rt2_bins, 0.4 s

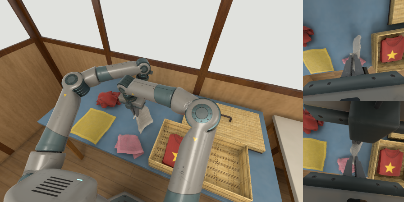R 557 85 1014, 17 0 -98, 0 -100 0, 9. L 631 85 1013, -17 0 -98, 0 -100 0, 9. Base. Camera 117 -191 1658, 64 26 -72, 38 -92 1

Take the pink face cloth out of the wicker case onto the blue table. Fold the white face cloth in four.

0 124 116 138 128 128 128 246 125 115 138 128 128 128 243 128 128 128
